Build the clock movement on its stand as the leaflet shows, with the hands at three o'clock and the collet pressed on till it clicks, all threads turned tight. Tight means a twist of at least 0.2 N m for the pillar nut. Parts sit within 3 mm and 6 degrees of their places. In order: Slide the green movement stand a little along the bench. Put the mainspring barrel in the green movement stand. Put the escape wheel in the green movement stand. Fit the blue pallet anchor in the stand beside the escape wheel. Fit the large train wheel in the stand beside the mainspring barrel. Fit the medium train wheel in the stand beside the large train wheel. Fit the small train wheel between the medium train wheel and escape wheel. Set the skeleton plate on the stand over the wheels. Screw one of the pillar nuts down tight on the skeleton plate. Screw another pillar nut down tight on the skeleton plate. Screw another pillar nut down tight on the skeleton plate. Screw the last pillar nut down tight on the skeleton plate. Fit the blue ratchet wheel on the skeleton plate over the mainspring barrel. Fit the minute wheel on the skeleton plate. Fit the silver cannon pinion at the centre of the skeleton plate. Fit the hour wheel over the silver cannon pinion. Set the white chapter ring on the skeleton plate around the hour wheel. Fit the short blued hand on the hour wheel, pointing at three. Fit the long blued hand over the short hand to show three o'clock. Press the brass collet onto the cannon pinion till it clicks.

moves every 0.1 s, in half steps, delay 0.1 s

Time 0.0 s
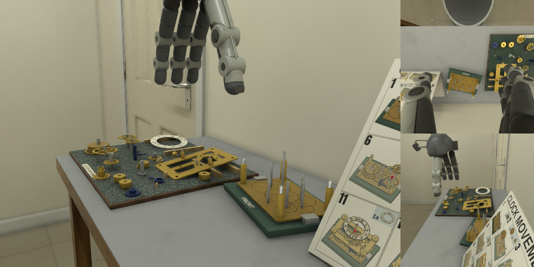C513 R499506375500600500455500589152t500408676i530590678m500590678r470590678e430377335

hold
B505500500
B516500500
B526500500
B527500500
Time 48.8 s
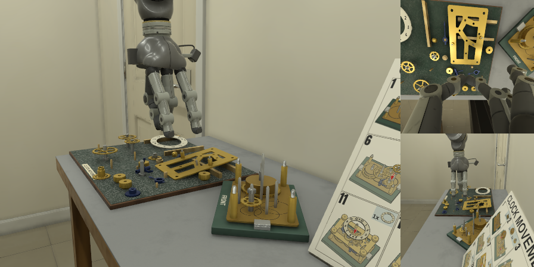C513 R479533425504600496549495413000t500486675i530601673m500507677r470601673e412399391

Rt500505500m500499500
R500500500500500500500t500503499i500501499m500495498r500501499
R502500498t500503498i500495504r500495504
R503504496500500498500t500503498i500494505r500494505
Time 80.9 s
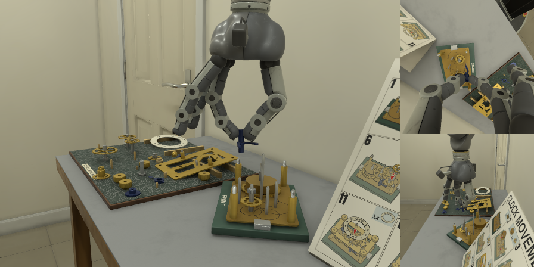C513 R515528381496600499405496531004t500484676i530595676m500512678r470594676e450390359

R502536500502498502500e534514483
R502538498502496502500e534518485
R500534500e526516493
R500526500
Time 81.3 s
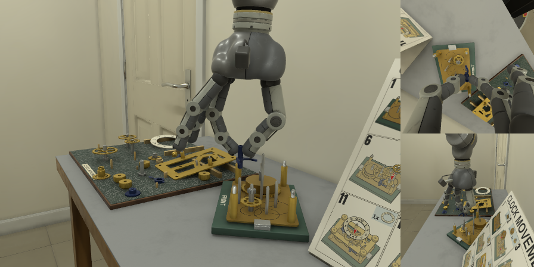C513 R516535381494600500404494529004t500484676i530595676m500512678r470594676e457394357

R498520500
R500522500
R500530500
R500534500
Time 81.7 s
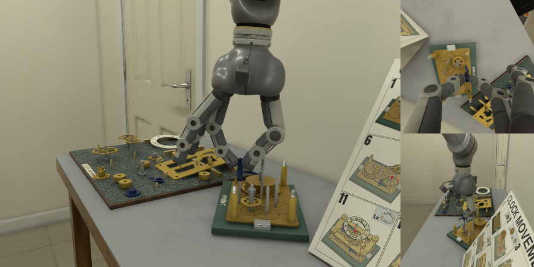C513 R515541381494600500404494528004t500484676i530595676m500512678r470594676e460396358

R500536498
R500532498e519518496
R500526500e518512491
Re509506494
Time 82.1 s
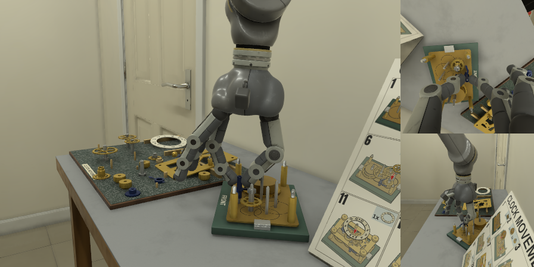C513 R516548381494600500404494528004t500484676i530595676m500512678r470594676e464401358

R500502500
hold
hold
hold
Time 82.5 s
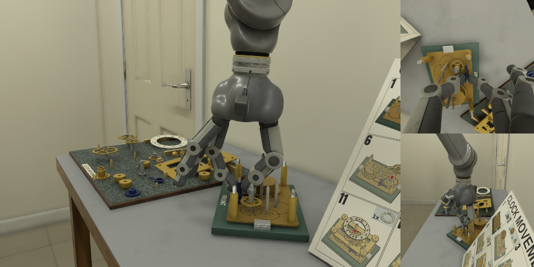C513 R515550381494600500404494528004t500484676i530595676m500512678r470594676e465402357

R500500500t500503499m500496499
Rt500499500m500499500
Rt500498500m500501500
Rt500497500m500503500
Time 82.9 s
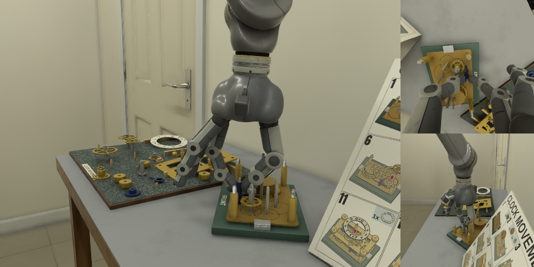C513 R515550381494600500404494528006t500483676i530595676m500513678r470594676e465402357

Rt500497500m500503500
hold
Ri500513493m500502500r500514493
Ri500517491m500502500r500517491
R500494500i500517490r500517490
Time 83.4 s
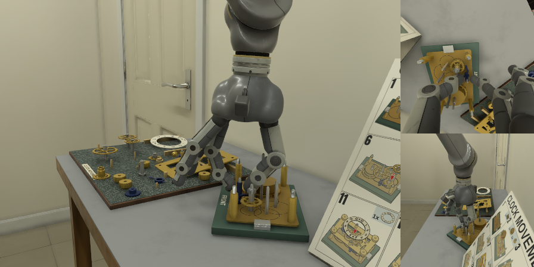C513 R515550381494600500404494528012t500480676i530601673m500516678r470601673e465402358

R500482500i500515489r500516489
R498460502i500513490r500514490
R493436505500502498500r500510492
R480424516500506498500i500506496
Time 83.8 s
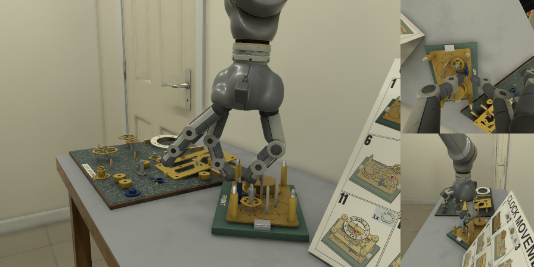C513 R515544381494600501404494528014t500480676i530620660m500517678r470622660e463399356

R463428533498512500500i500503498r500502498
R447450548498518500500r500504496
R436478560498522500500
R429498565500526500500e453488537
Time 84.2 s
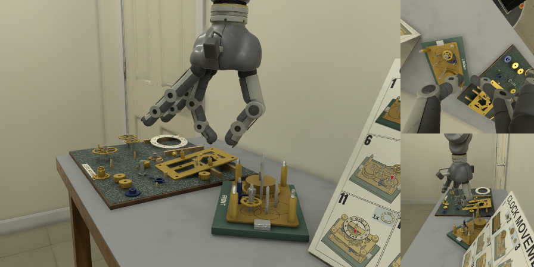C513 R506531389496600501408496539014t500480676i530625657m500517678r470622660e451389356

R427506569500526498500
R424510570498526498500
R424512570500526500500
R425512568500526500500
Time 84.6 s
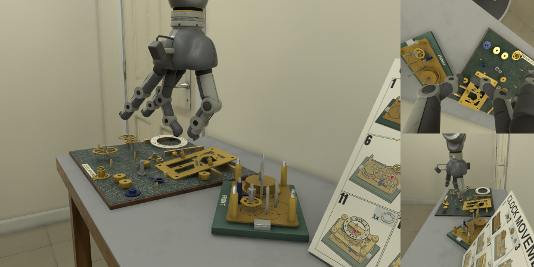C513 R488532407497600501419497558014t500480676i530625657m500518678r470622660e439388366

R425512568500526500500
R424510570500526500500
R424510570500526498500e448510542
R424510570500524498500
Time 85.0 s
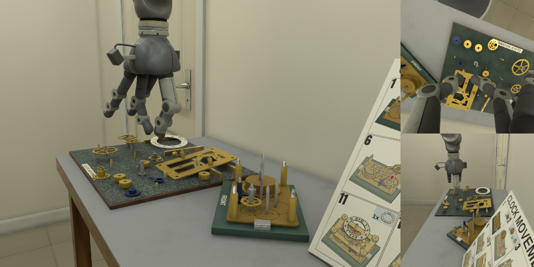C513 R473535420498600501431498572014t500480676i530625657m500518678r470622660e432389373

R424510570500524500500
R425510568500526500500
R425512568500526500500
R427510565498524500500
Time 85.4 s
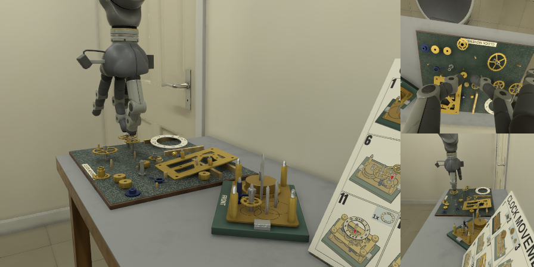C513 R456537435499600501446499584014t500480676i530625657m500518678r470622660e421392382

R436508560498522500500e448522534
R447514548500518500500
R457520538500514498500
R472526527500510500500
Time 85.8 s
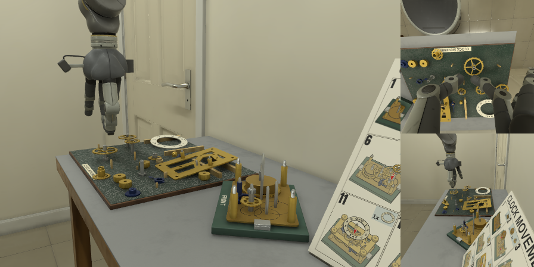C513 R443540447500600499460501592014t500480676i530625657m500518678r470622660e410397390

R487528514
R495520503502502500500
R498508500
hold
